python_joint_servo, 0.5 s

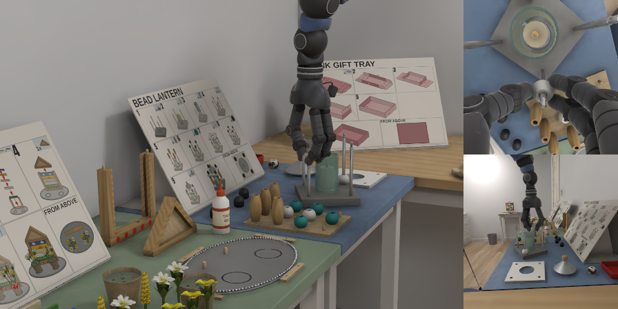R joints -23 125 0 121 -50 14 9, 568 -566 126, 2 0 -100, -57 82 -1, 19, tips 0 -21 176, 15 20 178, -15 21 178. Torso joints 643. Base. Camera 729 1198 538, 1 -97 -23, -100 -1 -2
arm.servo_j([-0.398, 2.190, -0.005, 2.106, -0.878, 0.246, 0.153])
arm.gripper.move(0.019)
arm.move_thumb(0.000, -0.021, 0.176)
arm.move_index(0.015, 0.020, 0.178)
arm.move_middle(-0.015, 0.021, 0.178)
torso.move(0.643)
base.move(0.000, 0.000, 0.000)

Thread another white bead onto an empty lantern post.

arm.servo_j([-0.528, 2.155, 0.019, 2.091, -0.822, 0.150, 0.150])
arm.gripper.move(0.004)
arm.move_thumb(0.000, -0.010, 0.172)
arm.move_index(0.015, 0.012, 0.175)
arm.move_middle(-0.015, 0.011, 0.175)
